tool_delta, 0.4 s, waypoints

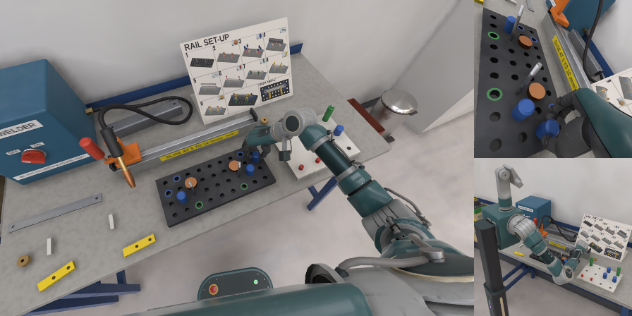R 65 647 395, 1 100 0, -96 1 29, 20, tips 15 30 124, 24 65 125, 5 65 125, -10 43 56, -22 42 51. Base. Head -9 59. Camera 701, 0 86 51, 100 0 0

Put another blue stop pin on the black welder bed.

R499500494500500500505t500497500i500503500m500503500r500499501l500500500 B500500500
